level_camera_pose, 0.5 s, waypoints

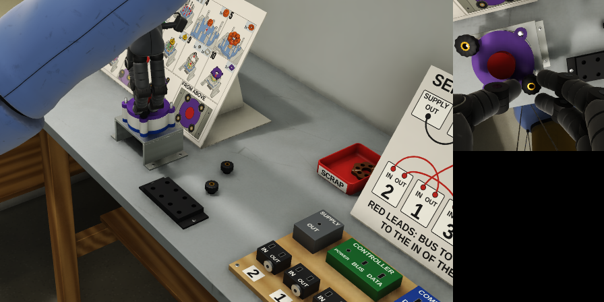R -121 696 1184, 0 100 0, 38 0 -92, 16, tips 0 -20 176, 15 19 178, -15 19 178. Camera 832, 3 56 83, 100 -5 0
R470674546500600500538500408016t500500500i500500500m500500500

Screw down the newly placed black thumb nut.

R469674545500600500597500477017m500501500
